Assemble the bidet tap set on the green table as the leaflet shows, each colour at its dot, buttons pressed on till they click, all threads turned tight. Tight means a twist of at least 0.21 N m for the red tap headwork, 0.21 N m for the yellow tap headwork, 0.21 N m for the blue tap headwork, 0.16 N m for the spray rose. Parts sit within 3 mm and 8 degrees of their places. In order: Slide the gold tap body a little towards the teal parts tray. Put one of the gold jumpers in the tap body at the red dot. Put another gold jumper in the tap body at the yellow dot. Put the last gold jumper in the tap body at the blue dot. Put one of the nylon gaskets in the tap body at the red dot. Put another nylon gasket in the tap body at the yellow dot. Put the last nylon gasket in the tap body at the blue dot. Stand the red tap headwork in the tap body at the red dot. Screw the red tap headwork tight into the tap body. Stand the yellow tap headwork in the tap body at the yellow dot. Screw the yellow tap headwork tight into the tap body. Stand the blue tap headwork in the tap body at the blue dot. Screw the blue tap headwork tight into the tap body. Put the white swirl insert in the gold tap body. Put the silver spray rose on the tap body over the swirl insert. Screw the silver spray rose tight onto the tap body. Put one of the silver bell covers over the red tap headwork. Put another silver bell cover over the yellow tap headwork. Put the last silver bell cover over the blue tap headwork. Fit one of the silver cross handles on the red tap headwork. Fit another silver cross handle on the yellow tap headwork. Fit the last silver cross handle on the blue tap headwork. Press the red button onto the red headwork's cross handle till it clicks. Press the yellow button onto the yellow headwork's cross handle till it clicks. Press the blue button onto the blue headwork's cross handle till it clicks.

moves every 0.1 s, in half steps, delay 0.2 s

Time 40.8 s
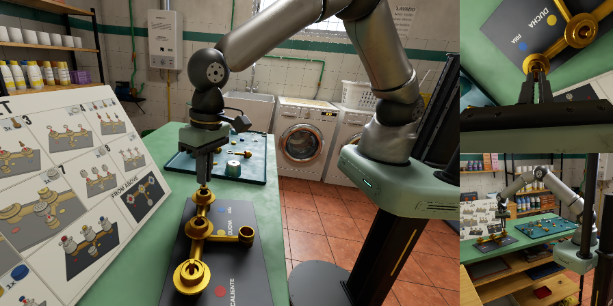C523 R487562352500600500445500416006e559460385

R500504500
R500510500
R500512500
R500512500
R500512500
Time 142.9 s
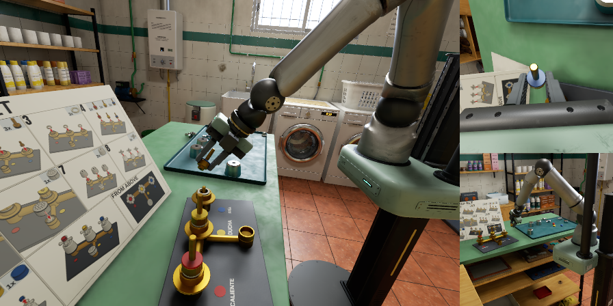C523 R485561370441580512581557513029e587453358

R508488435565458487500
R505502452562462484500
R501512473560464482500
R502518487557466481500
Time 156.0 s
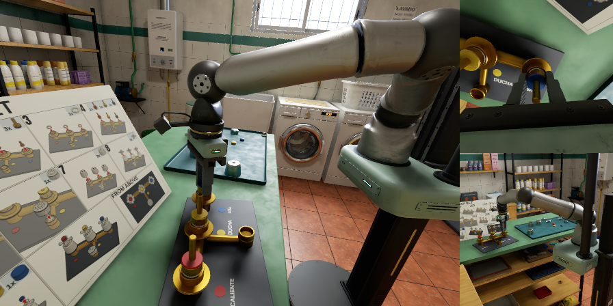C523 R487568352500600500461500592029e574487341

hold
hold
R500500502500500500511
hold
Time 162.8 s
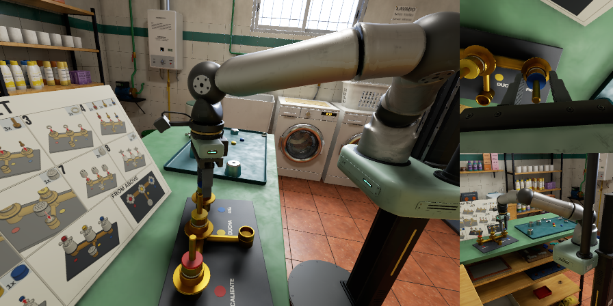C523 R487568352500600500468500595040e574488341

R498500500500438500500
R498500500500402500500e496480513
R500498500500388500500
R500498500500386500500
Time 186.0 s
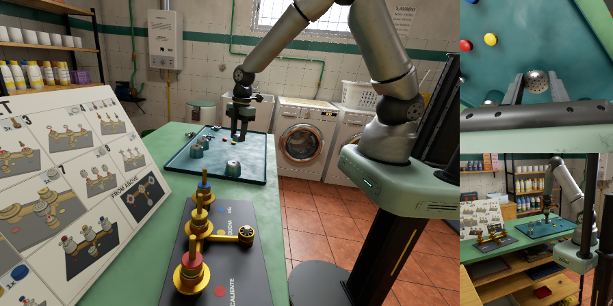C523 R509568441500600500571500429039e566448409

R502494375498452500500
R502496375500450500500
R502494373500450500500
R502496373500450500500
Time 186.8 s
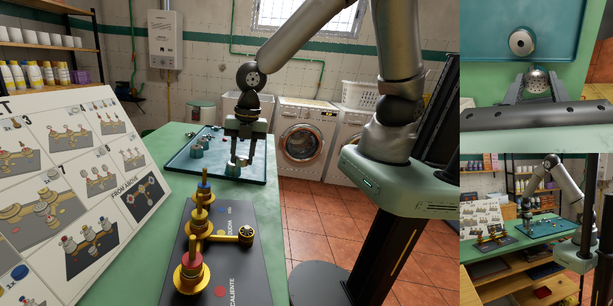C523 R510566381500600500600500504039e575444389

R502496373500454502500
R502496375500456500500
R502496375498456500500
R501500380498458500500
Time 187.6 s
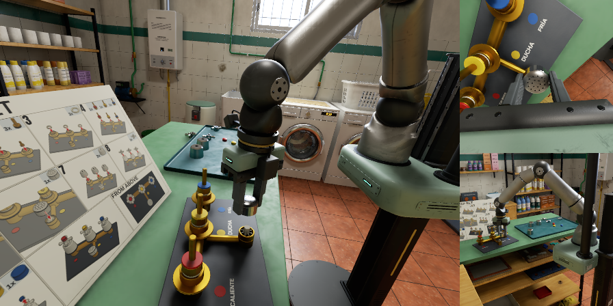C523 R511566333500600501578499562039e574453371

R501518494498476500500
hold
hold
hold
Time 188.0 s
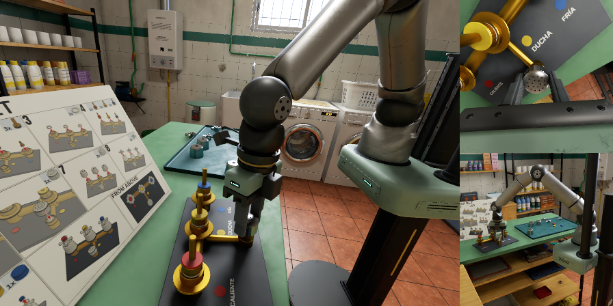C523 R511571328500600500562500578039e571458369

hold
R500504502
R500508502
R500512502
R500510500
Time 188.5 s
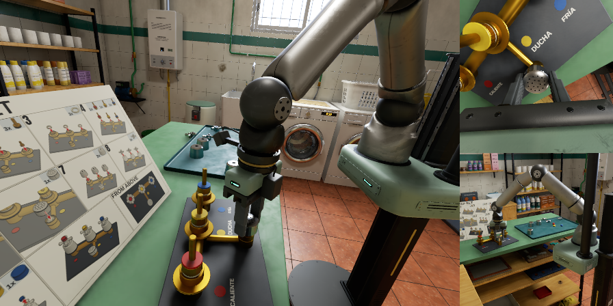C523 R511572328500600499563500578039e570458369

R500510500
R500510500
hold
hold
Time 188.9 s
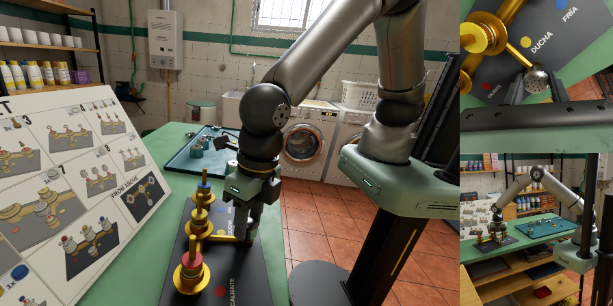C523 R511574328500600499563500578039e570459369

R500504502502546500500
R500504502502592500500
R500504502500608500500e524506465
R500504502500610500500
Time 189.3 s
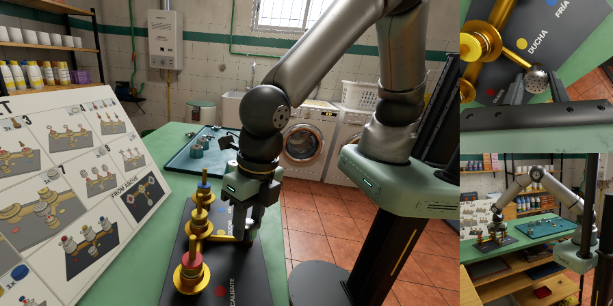C523 R511574328500600500585500553039e571459366

R500504502502610500500
R500504502502610500500
R500504502502610500500
R500504502500610500500e524514465
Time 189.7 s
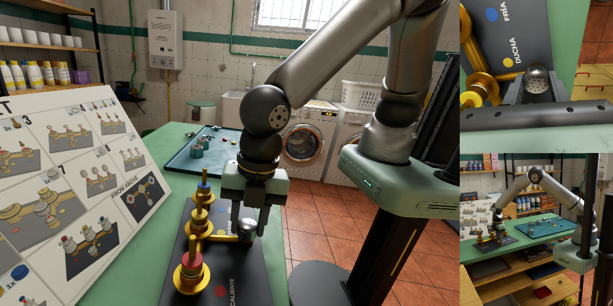C523 R511574328500600500596500473039e576460359

R500504502500610500500
R500504502500612500500
R500504502500612500500
R500504502500610498500e520520467
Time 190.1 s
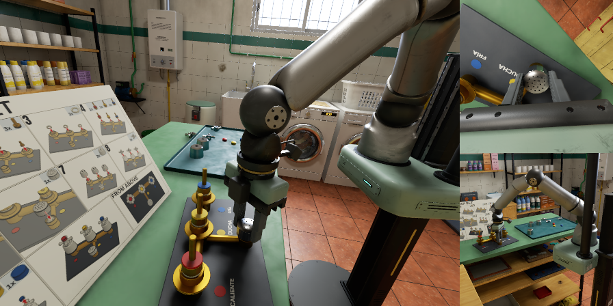C523 R511574328500600500544500410039e581463352

R500504502500610498500
R500504502500610500500
R500504502500610500500
R500504502500610500500e520526469
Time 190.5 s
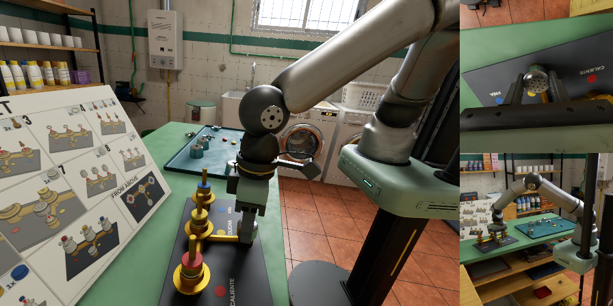C523 R511574328500600500464500407039e586467346

R500504502500610500500
R500504502502610500500
R500504502502610500500
R500504502500610500500e519530472
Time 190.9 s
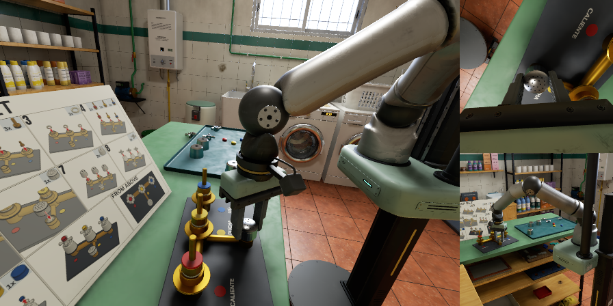C523 R511574328500600500407500464039e590472340

R500504502500610500500
R500504502502610500500
R500504502502610500500
R500504502502602500511e512530479
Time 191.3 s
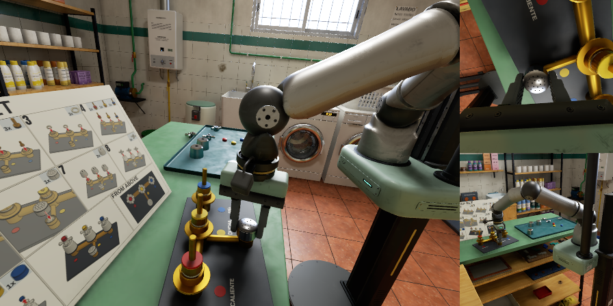C523 R511574328500600499407500536039e593477336

R500504502500564500500
R500504502500524500500
hold
R500498498500492500500
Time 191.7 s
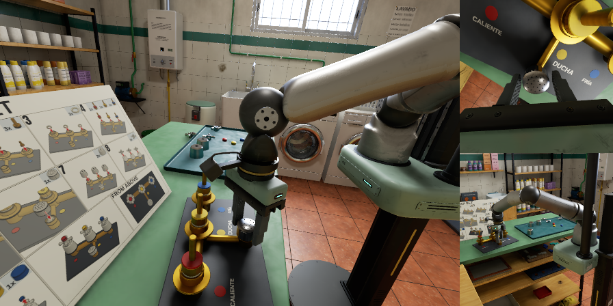C523 R511575328500600500442500582050e595481332

R500500500500452500500
R500500500500410500500e491480514
R500500500500394500500
R500500500500390500500
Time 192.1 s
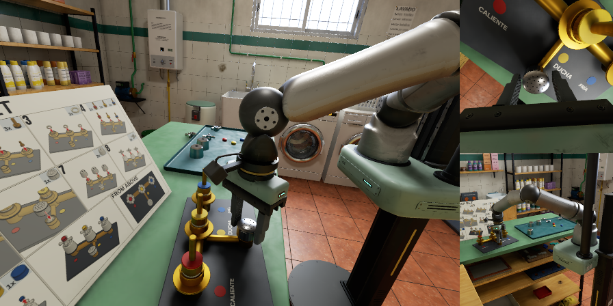C523 R511574328500600500424500565050e594480333

R500498500500390500500e486474521
R500498500500390500500
R500500498500390500500
R498500500500390500500e482478524
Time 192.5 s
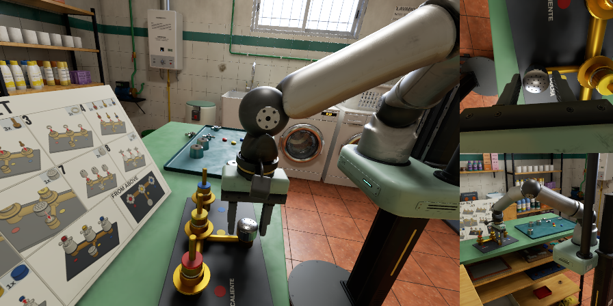C523 R511574328500600500403500476050e590473339

R500500500500390500500
R502500500500390500500
R500500500500390500500e481480526
R500500500500390500500
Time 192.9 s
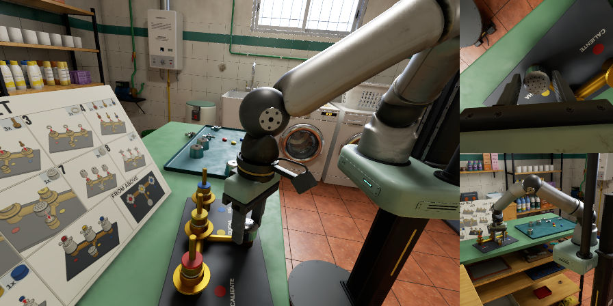C523 R511574328500600500454500411050e586468345

R500500500500390500500
R500500502500390500500e479486529
R500500500500390500500
R500500500500390500500
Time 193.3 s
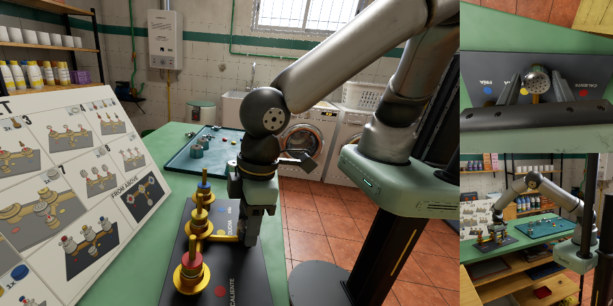C523 R511574328500600500536500407050e582464351

R498498500500390500500
R500500500502390500500e481490526
R500500500500390500500
R500500500500390500500
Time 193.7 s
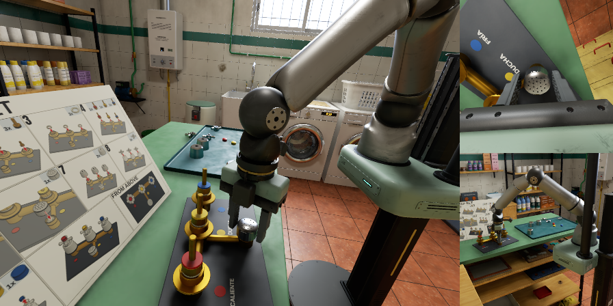C523 R511574328500600500590500455050e578462357

R500500502500390500500e481494528
R502500500500390500500
R500500500500390500500
R498500500500390500500
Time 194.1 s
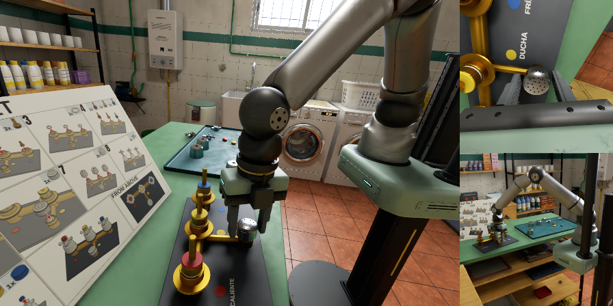C523 R511574328500600500593500538050e573460363

R500500500500390500500
R500500500500398500485e482500524
R500500500500438500500
R502500498500480500500
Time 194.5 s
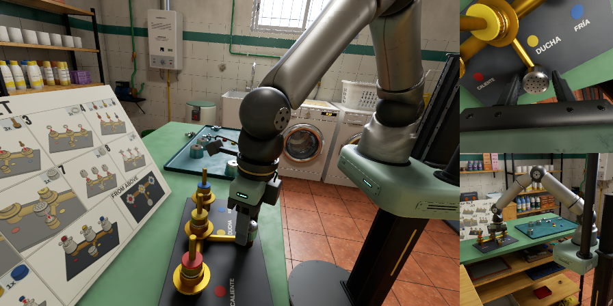C523 R511574328500600500525500597050e567459371

R500500500
hold
R500500502500500500493
R500500502500508500500
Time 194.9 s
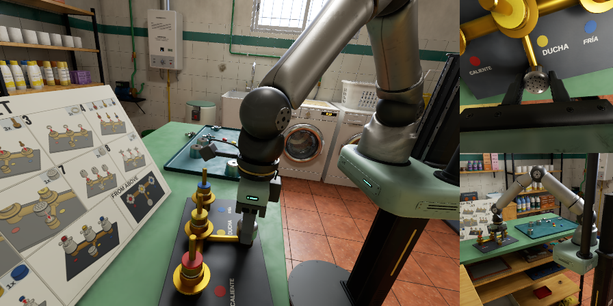C523 R511574328500600500516500599039e567459372

R500500502500548500500
R500500502500590500500
R500500502500608500500
R500500502500612500500e522502467
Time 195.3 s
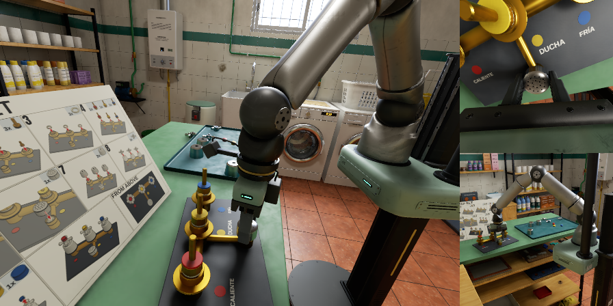C523 R511574328500600500539500592039e568459371

R500500502500612500500
R500500502500612500500
R500500502500612500500e524508467
R500500502500610500500
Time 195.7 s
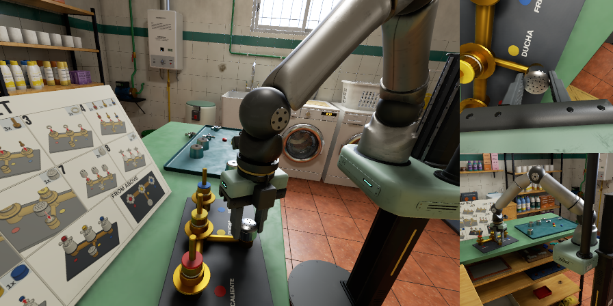C523 R511574328500600500598500521039e573460363

R500500502500610500500
R500500502500612500500
R500500502500612500500e524514465
R500500502500612500500
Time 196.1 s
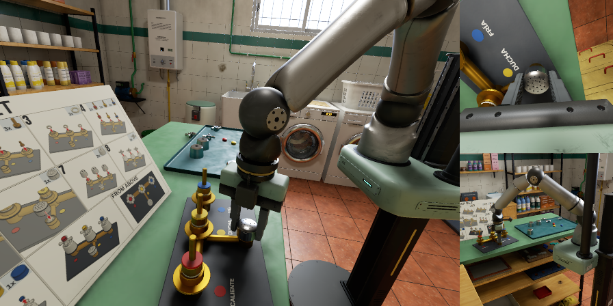C523 R511574328500600500581500441039e578462356

R500500502500610500500
R500500502500610500500
R500500502500612500500e522520467
R500500502500612500500
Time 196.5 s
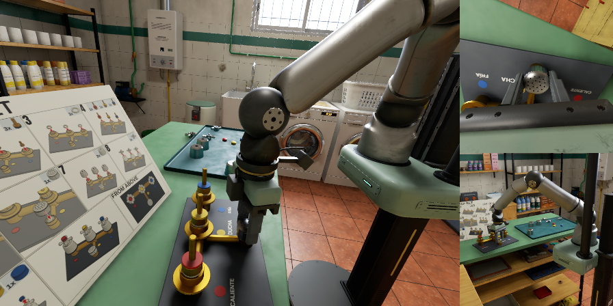C523 R511575328500600500520500402039e582464351

R500500502500610500500
R500500502500610500500
R500500502500610500500e520526469
R500500502500610500500
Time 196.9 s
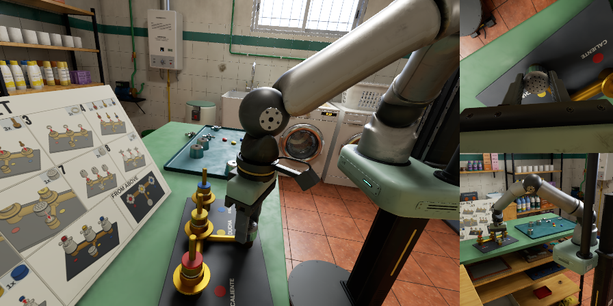C523 R511575328500600500431500428039e588470343

R500500502502610500500
R500500502502610500500
R500500502500610500500e515530475
R500500502500610500500
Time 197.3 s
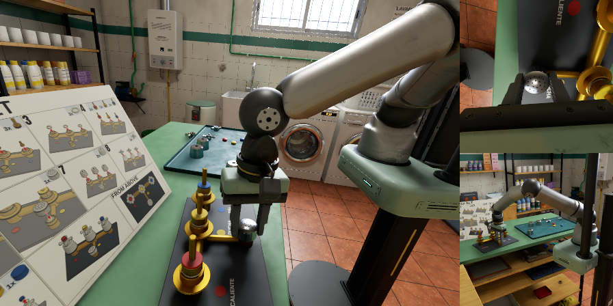C523 R511575328500600500400500504039e591475337

R500500502500612500500
R500500502500604500500e510530480
R500500502500564500500
hold
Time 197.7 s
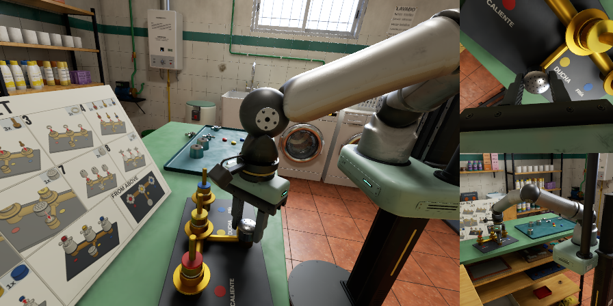C523 R511575328500600500435500576039e595481332

hold
R500500502500500498500
hold
hold
R500500502500500500511
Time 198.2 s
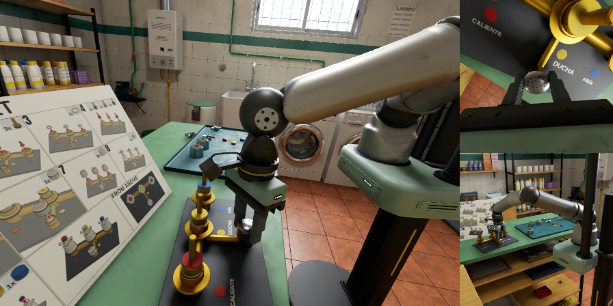C523 R511575328500600500443500582039e595482332

hold
hold
hold
R500500500500492498500
R500500500500452498500
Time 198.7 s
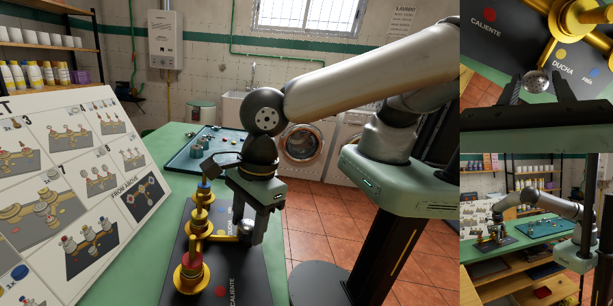C523 R511575328500600500443500582050e595482332

R500500500500412500500
R500500498500394500500e489478516
R500500500500390500500
R500500500500390500500
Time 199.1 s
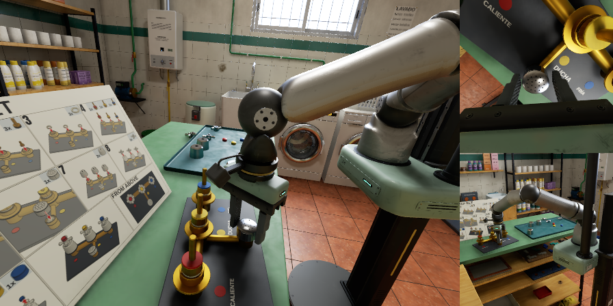C523 R511575328500600500413500549050e593478335

R500500500500392500500
R500500500500392500500e486478521
R500498500500392500500
R500500500500392500500
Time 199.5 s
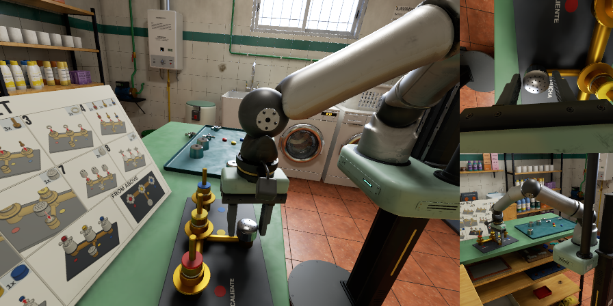C523 R511575328500600500405500468050e589473340

R498500500500390500500e483478526
R500500500500390500500
R502500500500392498500
R500498500500392498500e481482528
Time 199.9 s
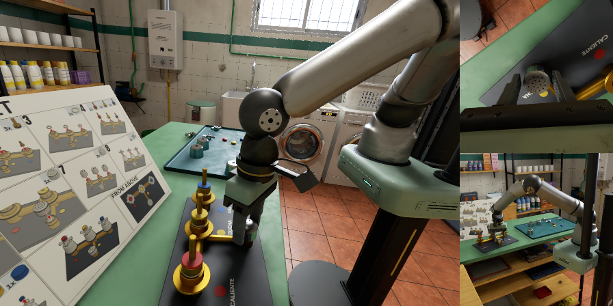C523 R511575328500600500452500413050e586469344

R500500500500390500500
R500500500500390500500
R500500500500392500500
R500500500500392500500e481488526
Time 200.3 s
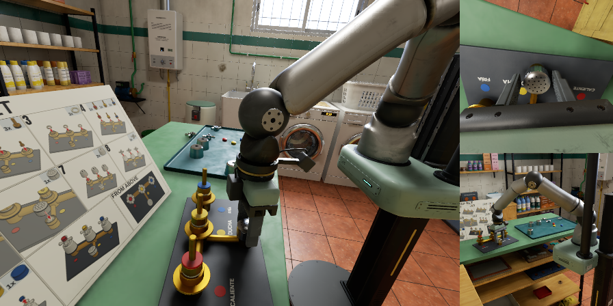C523 R511575328500600500533500406050e582465350

R500500500500392500500
R500500500500392500500
R500500500500392500500
R500500500500392498500e479494529
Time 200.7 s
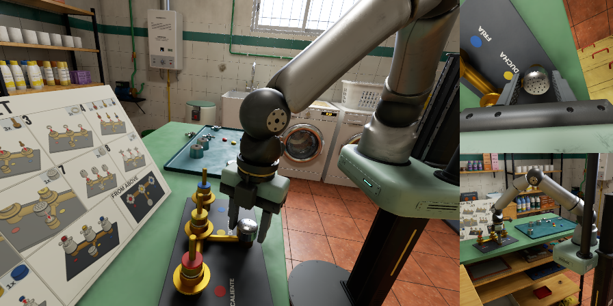C523 R511575328500600500596500471050e576461359

R500500500500392498500
R500500500500392500500
R500500500498392500500
R500500500498390500500e481498528
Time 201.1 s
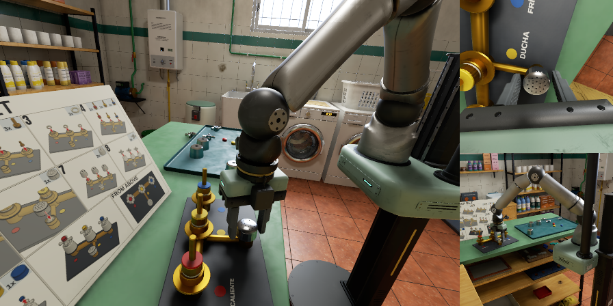C523 R511575328500600500591499542050e572460364

R500498500500398500484
R502498500500438500500
R498500500500480500500
hold
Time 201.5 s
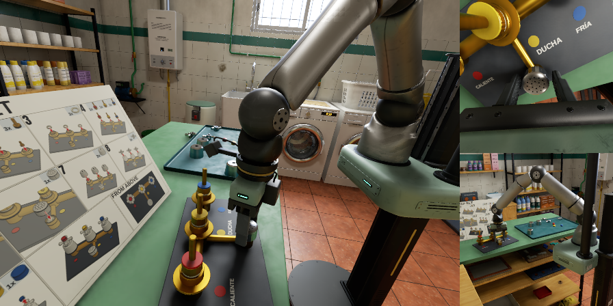C523 R511575328500600500531500595048e568460370

R498500502500510500500
R498502502500550500492
R498502502500592500500
R498502502500610500500
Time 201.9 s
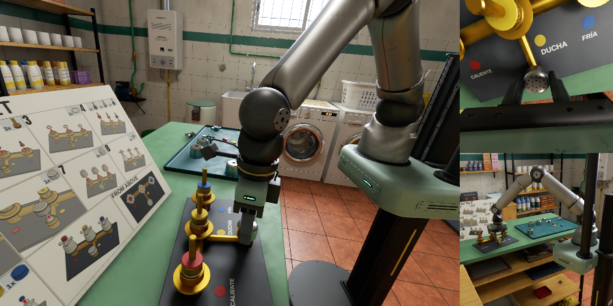C523 R511575328500600500524500597039e567460371

R498502502500612500500
R498502502500614500500e527504462
R498502502502614500500
R498502502502614500500
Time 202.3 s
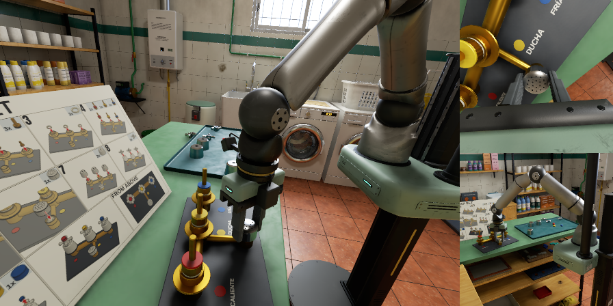C523 R511575328500600500584500554039e571460365

R500502502502614500500
R501502504502614500500
R501502504502612500500e526514464
R500502502502612500500
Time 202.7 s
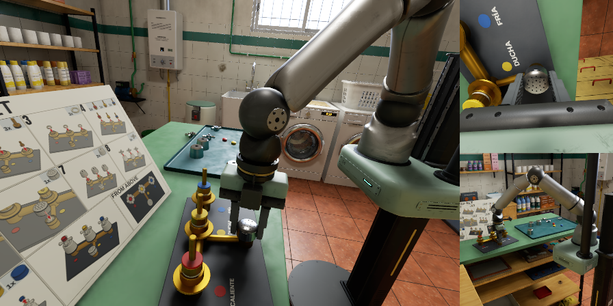C523 R511575328500600499592500460039e578462357

R500502502502612500500
R500502502502612500500
R500502502502612498500e522522465
R500502502500612498500
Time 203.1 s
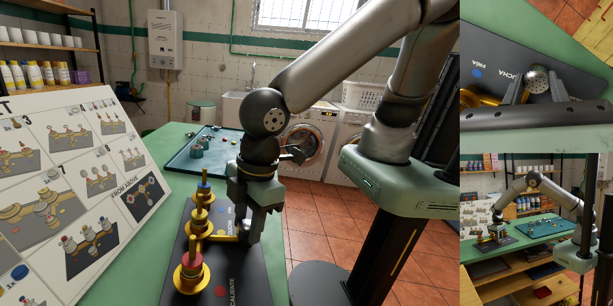C523 R511575328500600500540500408039e582464351

R500502502500612500500
R500502502502612500500
R500502502502612500500e522528469
R500502502502612500500
